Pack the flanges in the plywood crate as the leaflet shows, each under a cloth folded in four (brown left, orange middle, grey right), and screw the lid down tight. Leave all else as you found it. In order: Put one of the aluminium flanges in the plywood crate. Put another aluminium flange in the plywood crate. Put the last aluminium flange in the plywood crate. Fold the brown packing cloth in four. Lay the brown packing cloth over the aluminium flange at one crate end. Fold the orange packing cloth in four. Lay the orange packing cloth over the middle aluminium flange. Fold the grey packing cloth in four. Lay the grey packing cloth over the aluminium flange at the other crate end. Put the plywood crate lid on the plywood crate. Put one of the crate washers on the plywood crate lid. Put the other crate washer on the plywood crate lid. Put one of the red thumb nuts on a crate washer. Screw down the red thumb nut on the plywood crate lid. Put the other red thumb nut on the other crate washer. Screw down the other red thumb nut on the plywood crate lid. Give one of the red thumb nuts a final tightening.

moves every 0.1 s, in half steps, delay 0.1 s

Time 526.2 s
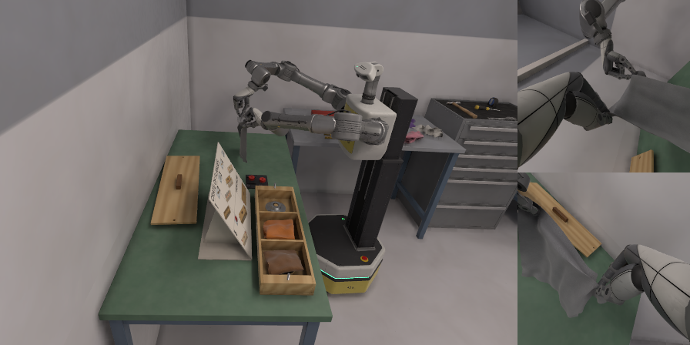C530 R487657668500600500405500469000t518545633i519558634m507549568r489546560e551614754 L492651620427558535515564425000t517457635i518443636m507452568r489453560e591610527

Rt503524489 L504502498503518518500t504469486e490520499
Rt503524489 L504502498503518518500t504469486e490532495
Rt503524489 L502502498503518520500t504469486
Rt503524489 L502502498503518520500t504469486
Rt503524489 L502502498503518520500t504469486
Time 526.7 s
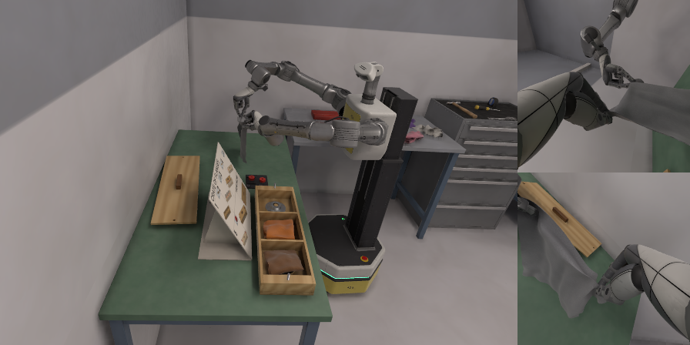C530 R487657668500600500405500469000t518545633i519558634m507549568r489546560e551614754 L492652620425544549491567426000t517457635i518443636m507452568r489453560e589616526

Rt503524489 L502500500503518518500t504469486
Rt503524489 L500500500501516516500t504469486
Rt503524489 L500500500501512514500t504469486
Rt503524489 L502500500501510510500t504469486
Rt503524489 L502498500502506506500t504469486
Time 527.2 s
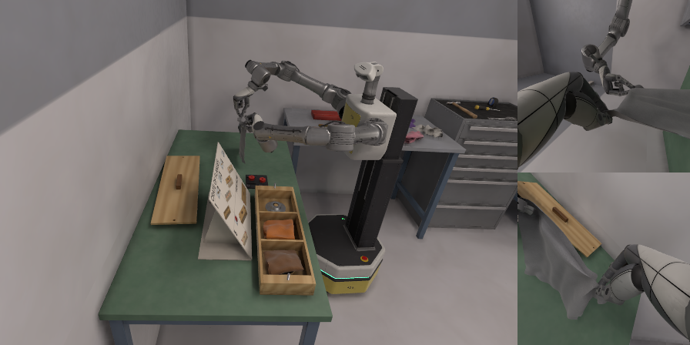C530 R487657668500600500405500469000t518545633i519558634m507549568r489546560e551614754 L492652620427533560472565430000t517457635i518443636m507452568r489453560e586620527

Rt503524489 Lt504469486
Rt503524489 L502498500t504469486
Rt503524489 Lt504469486
Rt503524489 Lt504469486
Rt503524489 Lt504469486
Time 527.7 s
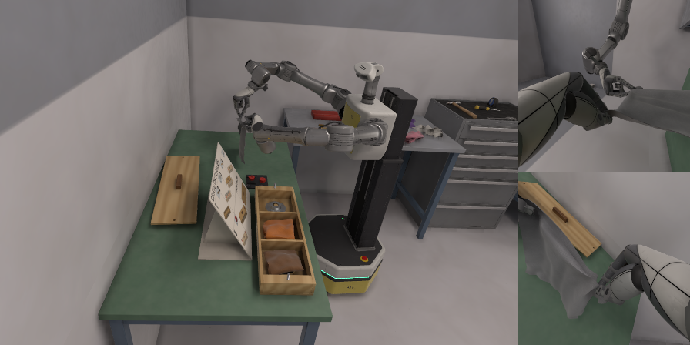C530 R487657668500600500405500469000t518545633i519558634m507549568r489546560e551614754 L492652620427532560470565430000t517457635i518443636m507452568r489453560e586620527

Rt503524489 L504498500500502500500t504469486
Rt503524489 Lt504469486
Rt503524489 L502498502t504469486
Rt503524489 Lt504469486
Rt503524489 Lt504469486
Rt503524489 Lt504469486
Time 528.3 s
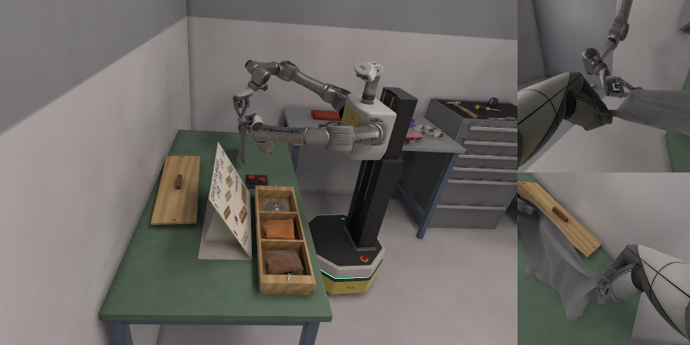C530 R487657668500600500405500469000t518545633i519558634m507549568r489546560e551614754 L492652620427532561470565430000t517457635i518443636m507452568r489453560e586620527

Rt503524489 Lt504469486
Rt503524489 Lt504469486
Rt503524489 Lt504469486
Rt503524489 Lt504469486
Rt503524489 Lt504469486
Rt503524489 Lt504469486
R504504500t503524489 L504502500t504469486
R506510500t503524489 L506508502t504469486
R508520503t503524489 L508516503t504469486
R510530503t503524489 L510522505t504469486
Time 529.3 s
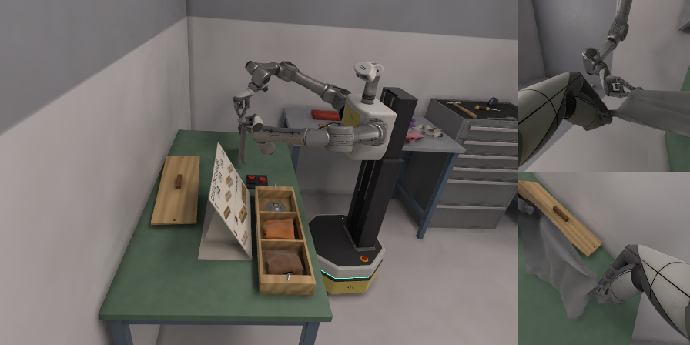C530 R487659668500600500405500469000t518545633i519558634m507549568r489546560e551615754 L493654620427532561470565430000t517457635i518443636m507452568r489453560e586622527

R514534503t503524489 L514526505t504469486
R518532503t503524489 L516528503t504469486
R524528502t503524489 L522526504500498498500t504469486
R528526504t503524489 L528524504500496496500t504469486
R532522504t503524489 L534520506500496496500t504469486
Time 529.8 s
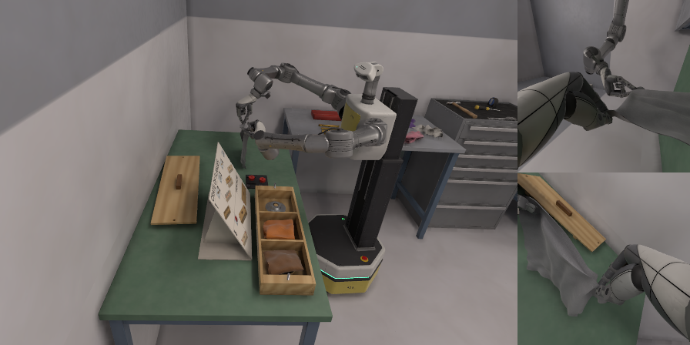C530 R492668669500600500405500469000t518545633i519558634m507549568r489546560e551618757 L497661621427533560472566430000t517457635i518443636m507452568r489453560e587626524

R532520504t503524489 L534522506500494496500t504469486e515534481
R532522504t503524489 L532522506499490492500t504469486e520544477
R532522504t503524489 L532524504499488486500t504469486e524542478
R530522504t503524489e503506508 L532524506499486484500t504469486e524544480
R528522506500500498500t503524489 L532522506497484484500t504469486e521550482
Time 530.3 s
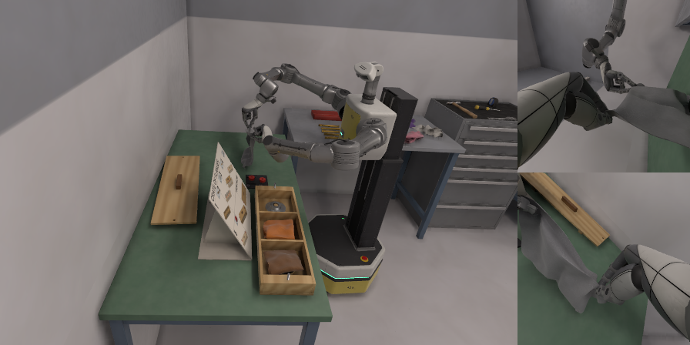C530 R500674670500600500405500469000t518545633i519558634m507549568r489546560e553619761 L506668622425541552486567427000t517457635i518443636m507452568r489453560e594636518

R528522504t503524489 L532522506497484484500t504469486e523554482
R528526504t503524489 L531524508497482482500t504469486
R528524504t503524489 L529524508497482482500t504469486
R528522506t503524489 L529524508497482484500t504469486
R528522506t503524489 L529524508499482484500t504469486e514570499
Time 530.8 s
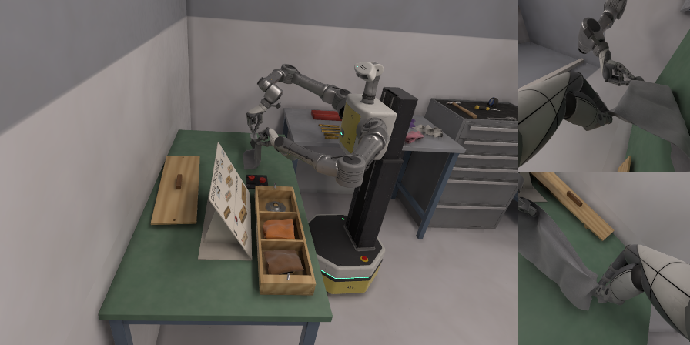C530 R507681671500600500405500469000t518545633i519558634m507549568r489546560e554621763 L513676623425554538509565425000t517457635i518443636m507452568r489453560e600652514

R528522504t503524489 L530524506499482484500t504469486e510556503
R528522504t503524489 L530524506497482482500t504469486e506546504
R526522506t503524489 L528522506497482480500t504469486e499538508
R526522506t503524489 L527522508497482480500t504469486e495536510
R528522504t503524489 L527522508497482480500t504469486e491534513
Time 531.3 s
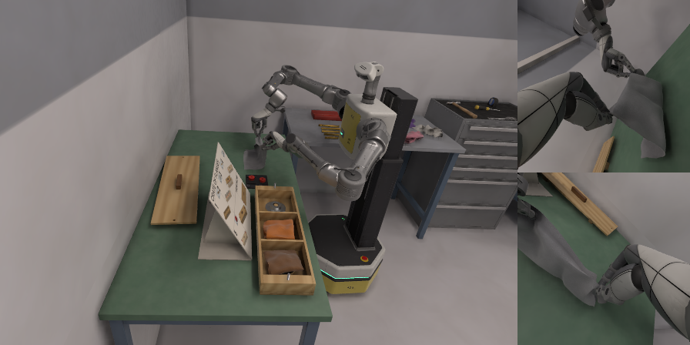C530 R514687672500600500405500469000t518545633i519558634m507549568r489546560e555623765 L521683624431568525533561428000t517457635i518443636m507452568r489453560e602665515

R528522504t503524489 L530524506498482478500t504469486
R528522504t503524489 L530522506498482478500t504469486
R528522506t503524489 L529522508496482478500t504470486
R528522506t503524489 L527524508496482478500t504470486
R528520504t503524489 L526522506498482478500t504470486
